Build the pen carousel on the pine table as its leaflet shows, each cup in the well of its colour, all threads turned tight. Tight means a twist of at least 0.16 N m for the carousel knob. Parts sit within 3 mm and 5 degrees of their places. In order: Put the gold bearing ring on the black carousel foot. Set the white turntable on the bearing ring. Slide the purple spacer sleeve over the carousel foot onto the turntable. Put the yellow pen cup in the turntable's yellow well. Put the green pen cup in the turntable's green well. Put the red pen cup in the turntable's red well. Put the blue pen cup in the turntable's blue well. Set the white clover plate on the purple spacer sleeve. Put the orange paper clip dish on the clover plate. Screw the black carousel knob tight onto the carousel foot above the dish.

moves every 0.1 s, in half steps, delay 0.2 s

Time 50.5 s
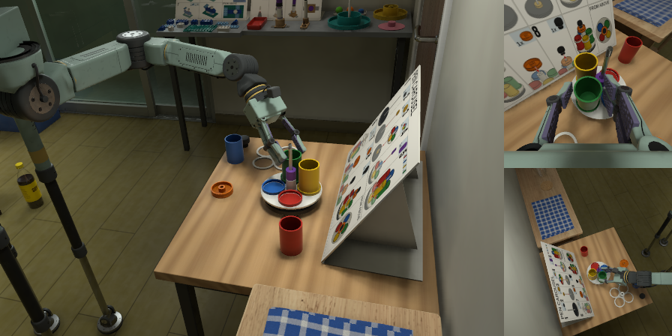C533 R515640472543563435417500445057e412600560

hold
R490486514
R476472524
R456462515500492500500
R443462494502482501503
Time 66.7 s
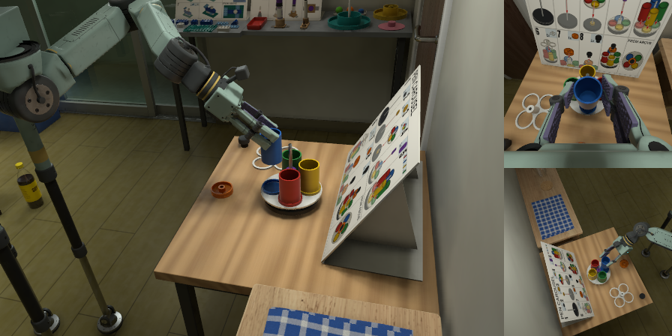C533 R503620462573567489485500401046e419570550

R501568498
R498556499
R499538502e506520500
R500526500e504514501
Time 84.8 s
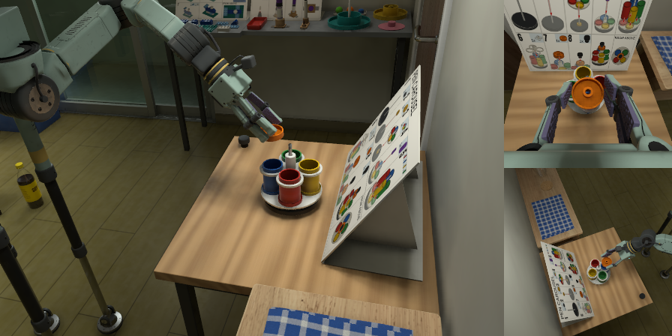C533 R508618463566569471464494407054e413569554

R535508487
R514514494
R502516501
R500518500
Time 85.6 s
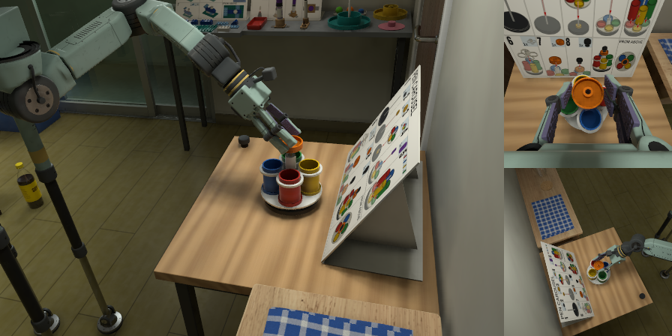C533 R514625460566569471465494406054e420574550

R500516500
R500512500
hold
hold
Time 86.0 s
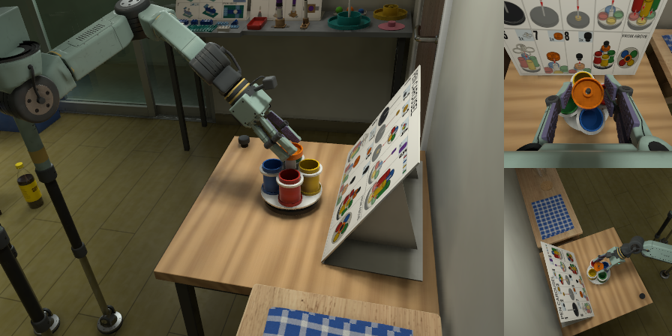C533 R514628461566569471465494406054e421576551

hold
R500500500500500500514
hold
hold
hold
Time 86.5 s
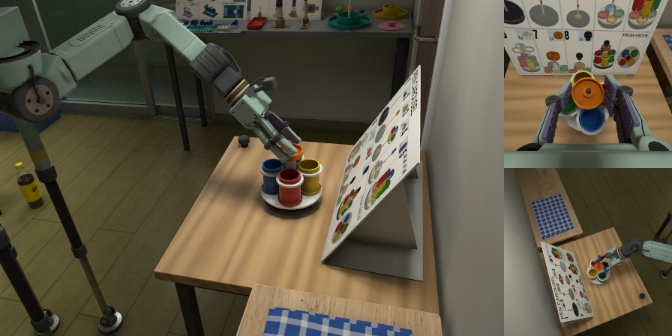C533 R514628460566569471465494406062e421576551

hold
hold
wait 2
R485488510499500502500
R466478524501496504497e469472514
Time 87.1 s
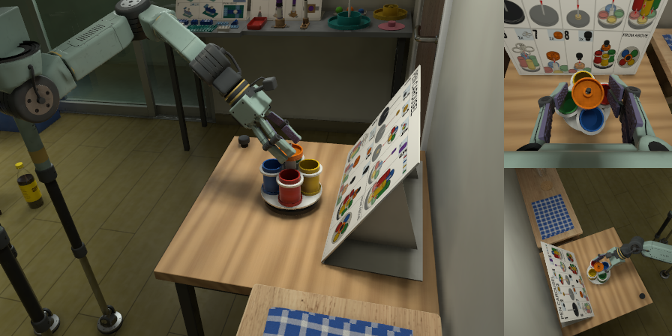C533 R514628460566569471465494406068e421576551

R455484550502490513500e455464520
R453500572502484523495
R459520584502480530500
R466532584503480532500
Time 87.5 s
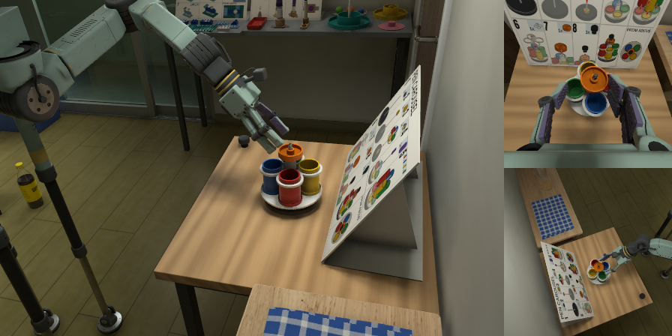C533 R505626471561576476473492404068e411570555

R470540585505478533497
R472540584503478532495
R472540584503478532500
R472540584504478530500
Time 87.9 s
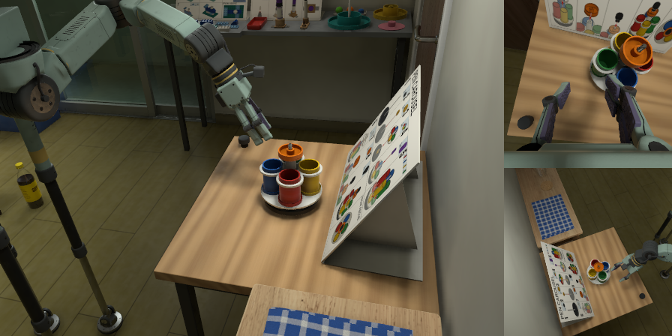C533 R499633489544589487490490401058e405569558

R471540581506478531500
R471540581505478533495
R473538580503478532500
R474538578504478530497
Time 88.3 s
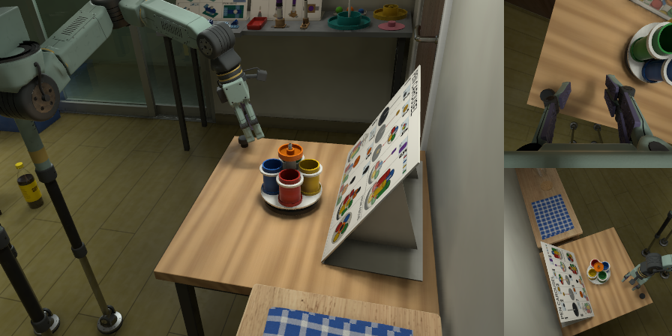C533 R492642507524597495509493401055e403570560

R476532568503482526500
R481524551503486520500
R486518535502490513500
R492512523502494509500
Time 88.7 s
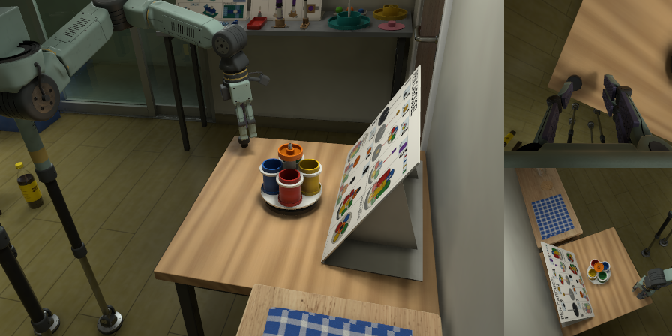C533 R487649522505600499524498403052e403572560

R496506513502496507500
R500504508
R499502504
hold
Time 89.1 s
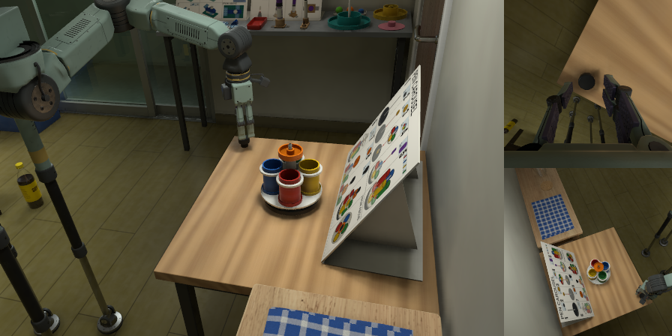C533 R486651526500600500527500404052e404572560

hold
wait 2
R500516500
R500530500500498500500
R500532500
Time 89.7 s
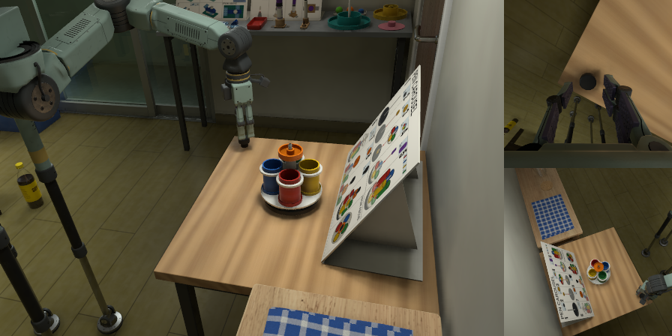C533 R486652526500600500527500404052e404573560

R500524500
R498516499
R498510499
hold
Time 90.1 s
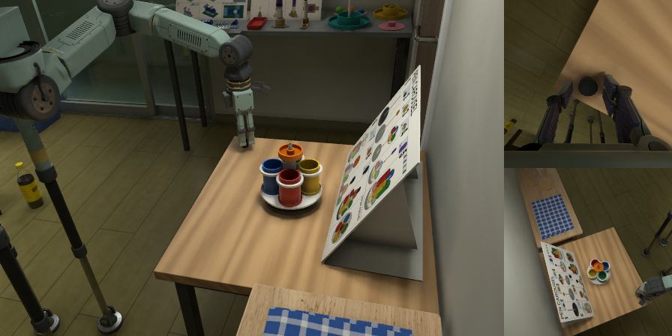C533 R486658526500600500528500404052e405576561

hold
R500500500500500500470
hold
hold
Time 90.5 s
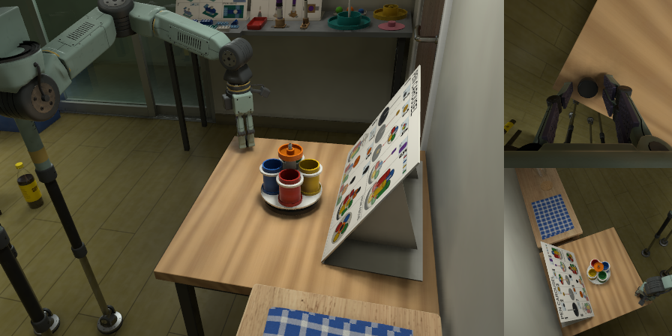C533 R486659526500600500528500404050e405576561

hold
hold
hold
hold
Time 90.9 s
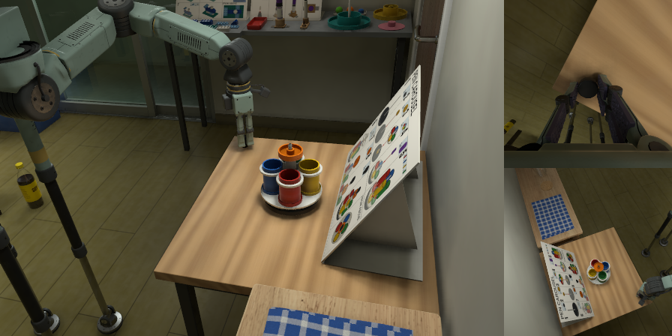C533 R486659526500600500528500404033e405576561

hold
hold
hold
R504476495
R506452485500496500500
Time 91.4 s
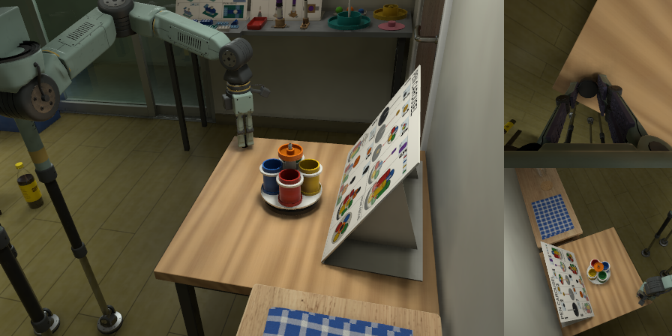C533 R486659526500600500528500404032e405576561

R514436466500490500500
R522426446500484500500
R528422429500480500500e540478470
R530428423500478500500e547492468
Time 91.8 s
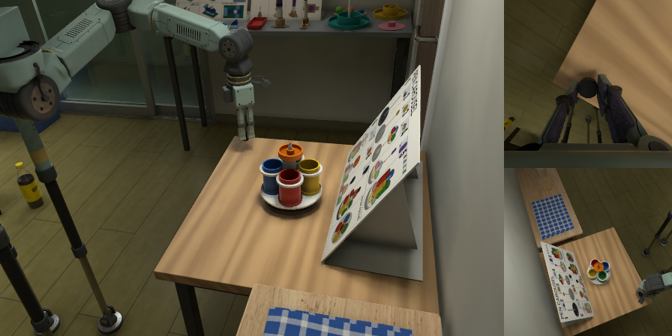C533 R489645519500600500535500406032e408569557

R531432419499476502500e552500465
R534432418499476502500e555502460
R535440414500474500500e556490449
R536448410500474500500
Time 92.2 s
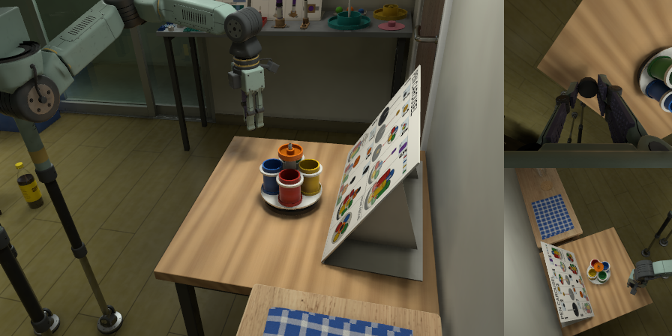C533 R495631503500600500549500413032e419568549

R538456403501472498500e560490436
R538468403501472498500e560506436
R539476401500472500500e561504426
R538482403500472500500
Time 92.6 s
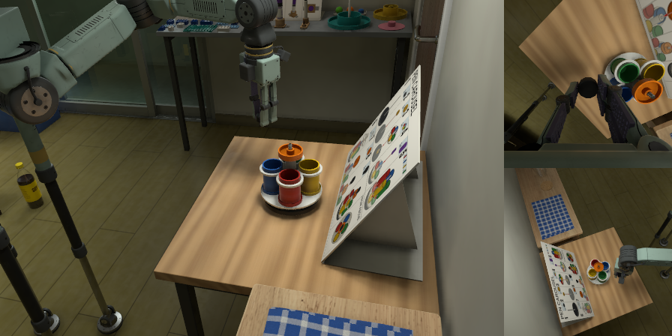C533 R502620483500600500566500425032e432566535

R535486414501474498500
R527490433501480498500
R519494455499486498500
R512496472499492498500
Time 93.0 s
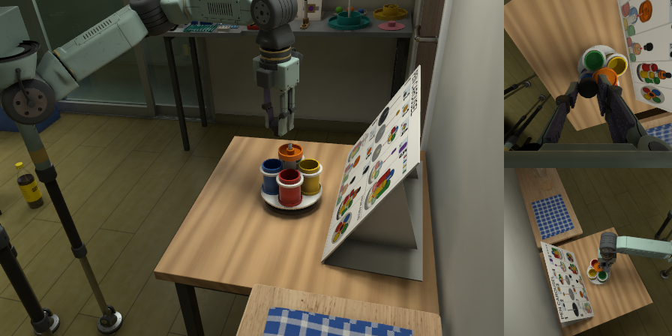C533 R511616461499600501581501441032e442565518

R507498483500496500500
R503498488500496500500
hold
hold
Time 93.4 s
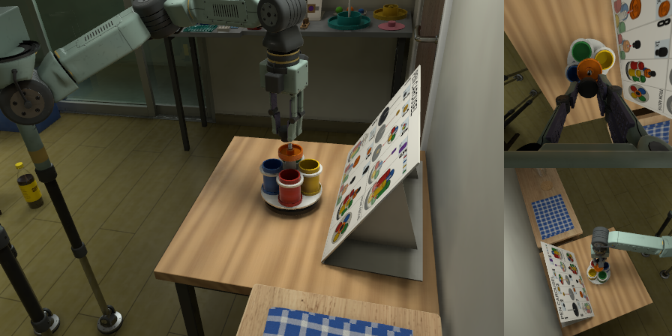C533 R513616457500600500583500445032e444565514

hold
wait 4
R509506513
R514510523
R510514517
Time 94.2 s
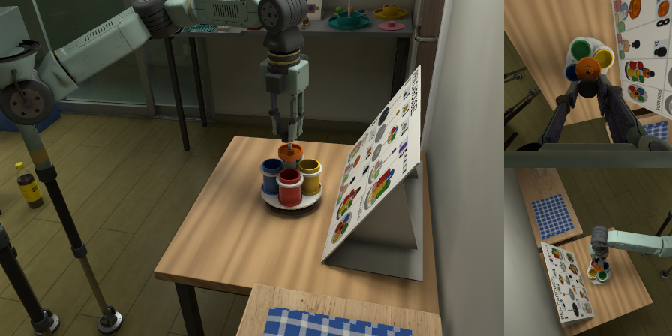C533 R513616457500600500583500445032e444566514

R505516505
R502518501
R500518500
R499514502
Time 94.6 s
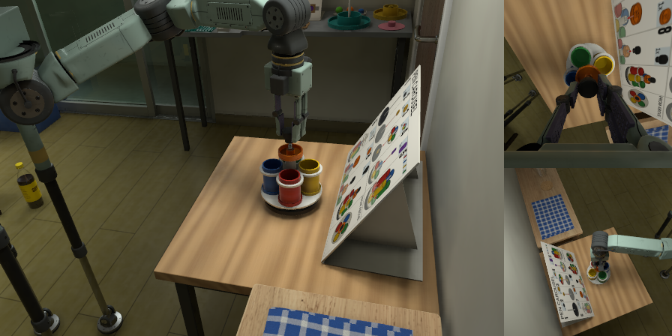C533 R515620460500600500583500445032e444567515

R500508500
R500504500
hold
hold
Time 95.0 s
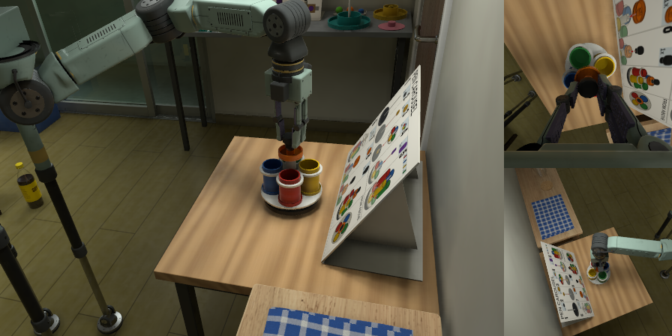C533 R515622460500600500584500445032e444568516

R500502500500544500500
R500502500500586500500
R500502500500598500500
R500502500500600500500
R500502500500600500500
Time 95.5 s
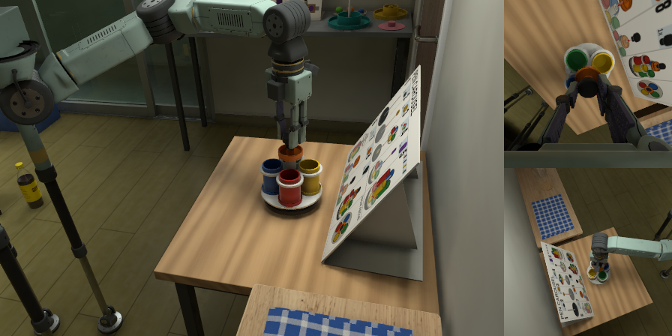C533 R515622460500600500554500416032e445570516

R502502501500600500500
R502502501500602500500
R502502501500600500500
R502502501500600500500
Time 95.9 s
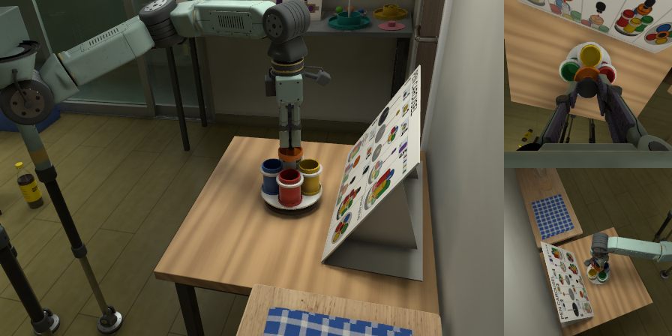C533 R515622460500600500470500405032e445573517

R500502500500600500500
R502502501500600500500
R502502501500600500500
R500502500500602500500
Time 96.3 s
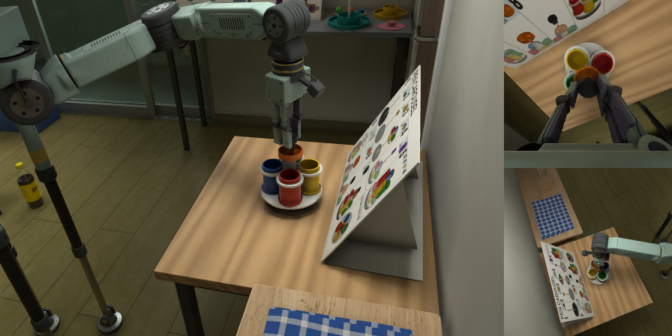C533 R515622460500600500413500451032e446575517

R500502500500600500500
R500502500500600500500
R501502498500600500500
R501502498500602500500
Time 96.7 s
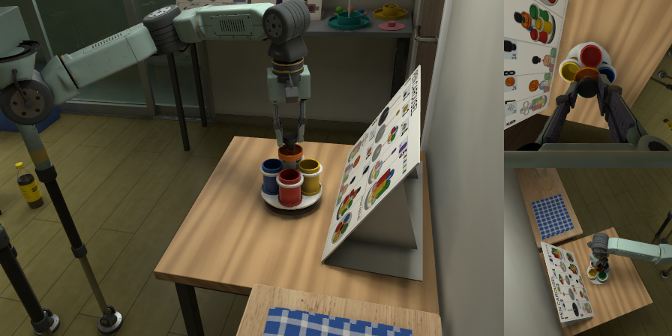C533 R515622460501600500404501527032e446577517

R500502500500602500500
R500502500500602500500
R500502500500600500500
R500502500500602500500
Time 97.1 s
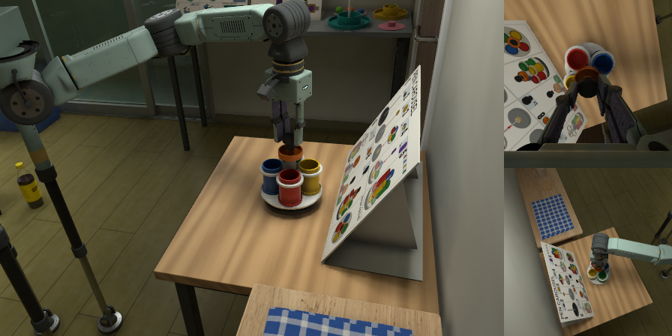C533 R515622460500600500441500581032e447579517

R500504500500600500500
R500504500500602500500
R500504500500596500500
R500502500500560500500
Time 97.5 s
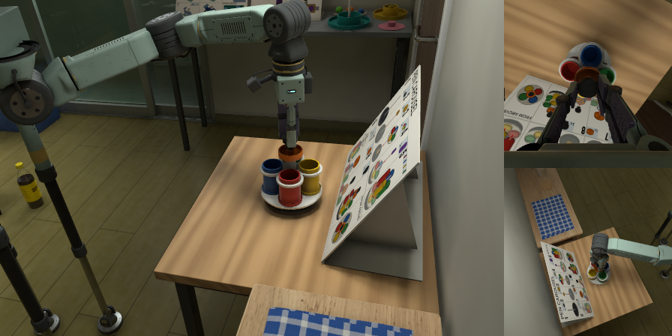C533 R515622460500600500514500599032e447580517

hold
hold
hold
R500504500500500500510
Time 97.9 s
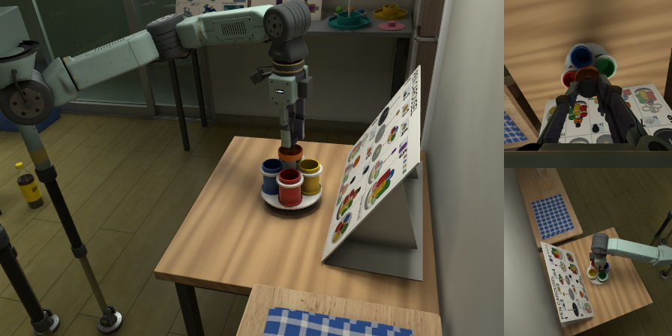C533 R515622460500600500548500587032e447580517

R500504500500500500509
R500502500
hold
R500498500500476500500
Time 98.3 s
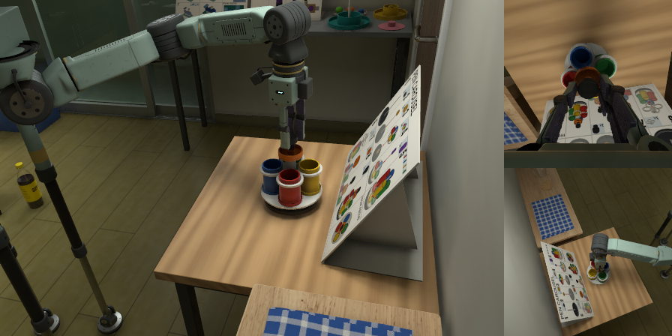C533 R515622460500600500549500587041e447581517

R500500500500432500500
R500500500500404500500
R500500500500398500500
R500500500500394500500e500502500
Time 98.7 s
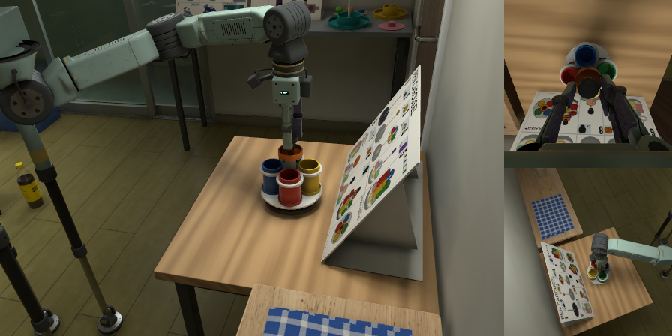C533 R515622460500600500507500600041e447580517

R500500500500394500500
R500500500500394500500
R499500502500394500500
R499500502500394500500
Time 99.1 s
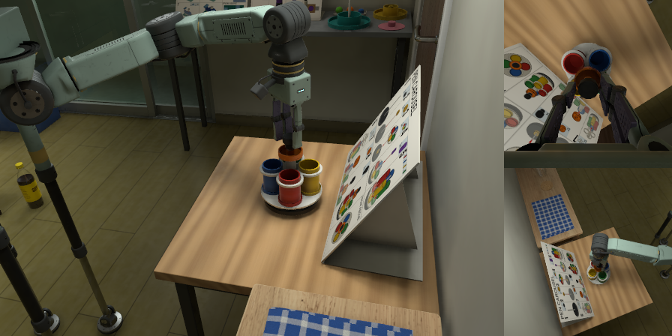C533 R515622460500600500433500575041e447579517

R500500500500394500500
R500500500500394500500
R500500500500396500500
R500500500500396500500
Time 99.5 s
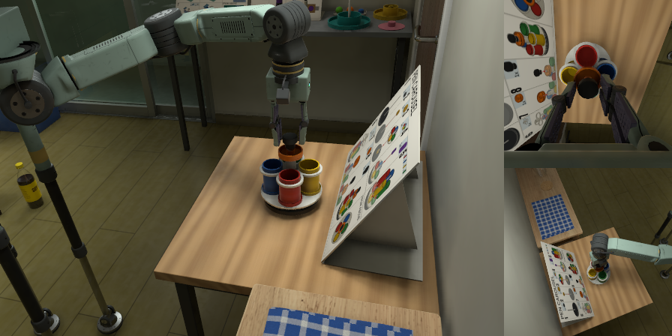C533 R515622460500600500400500502041e446577517

R500500500500394500500
R500500500500396500500
R500500500500394500500
R500500500500392500500
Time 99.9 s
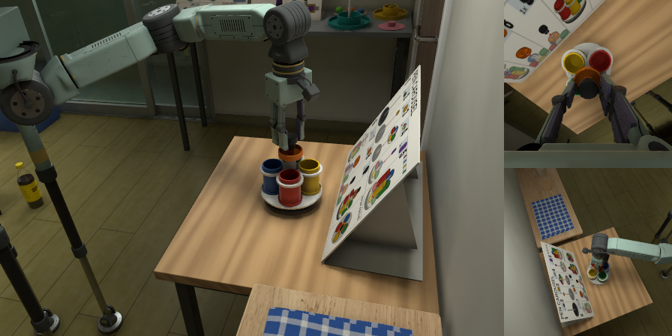C533 R515622460500600500428500431041e446575517

R500500500500396500500
R500498500500394500500
R498498499500396500500
R498500499500396500500
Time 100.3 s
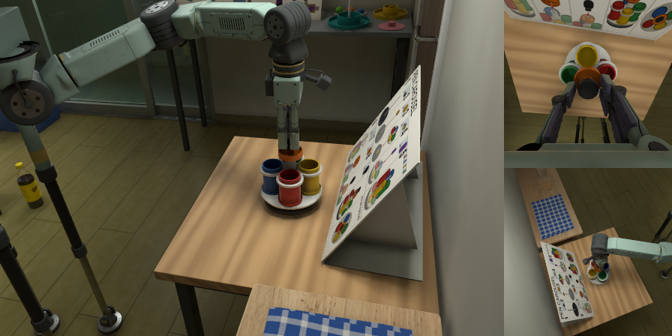C533 R515622460500600500502500400041e445572516

R500500500502392501500
R500500500502394501500
R501500498500396500500
R500500500500396500500
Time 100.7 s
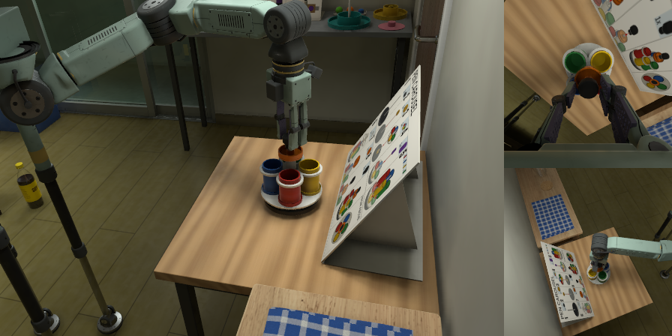C533 R515622460499600501573501432041e444569516

R500500500500396500500
R500500500500420500500
R500500500500462500500
R500500500
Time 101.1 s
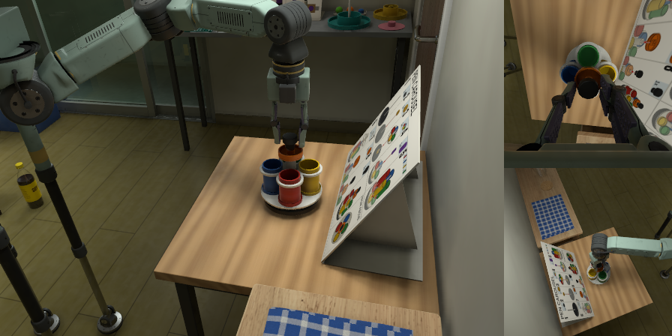C533 R515622460499600500600501498041e443566515

hold
R500500500500500500481
hold
hold
hold
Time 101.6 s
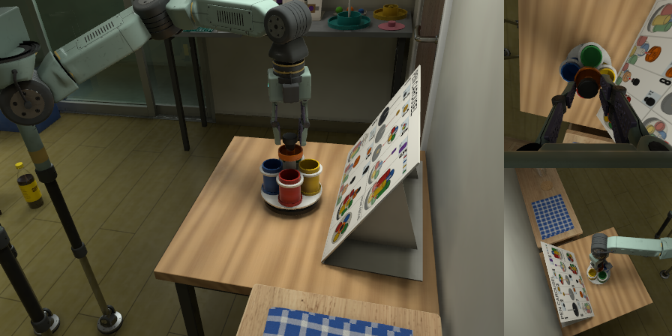C533 R515622460499600500600501503038e443566515

hold
hold
hold
hold
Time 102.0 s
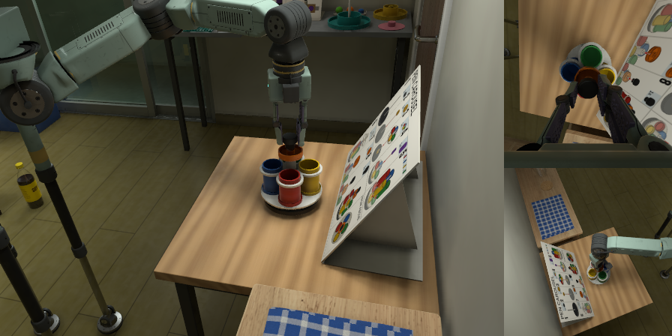C533 R515622460499600500600501502032e443566515

R500500500500524500500
R500500500500568500500
R500500500500596500500
R500500500498604499500
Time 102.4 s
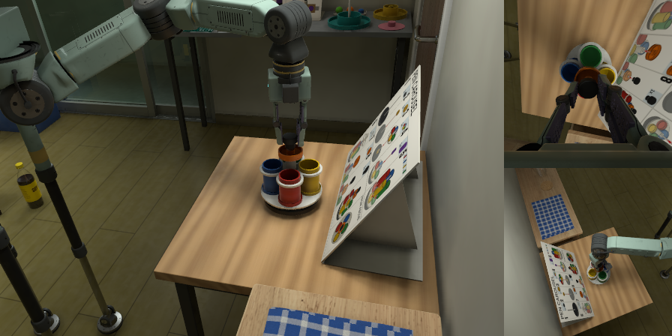C533 R515622460499600500598501478032e444567515

R500500500498606499500
R500500500498606499500
R500500500498604499500
R500500500498606499500
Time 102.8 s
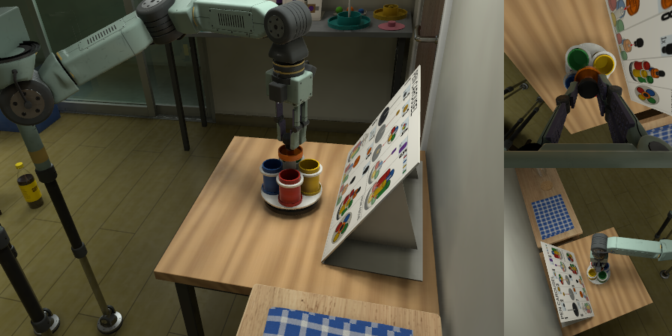C533 R515622460499600500553501415032e445570516

R500500500498606499500
R500500500498604499500
R500500500498604499500
R500500500499604502500
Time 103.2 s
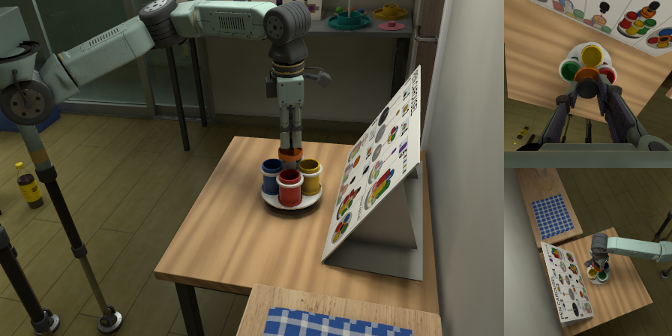C533 R515622460500600501484501401032e445573517

R500500500499606502500
R500500500498604501500
R500500500498606501500
R500500500499606502500
